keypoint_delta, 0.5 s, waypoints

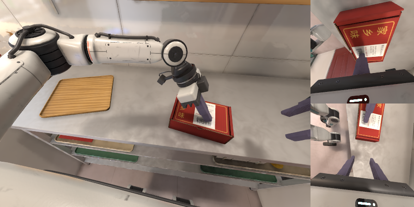R 365 273 158, -11 97 22, 34 -17 93, 60. L 187 353 231, 55 80 -25, 35 5 93, 0. Base. Head 12 50. Camera 435, 0 77 64, 100 0 0

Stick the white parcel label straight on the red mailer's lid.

R501500501 L454442498505508554480509478
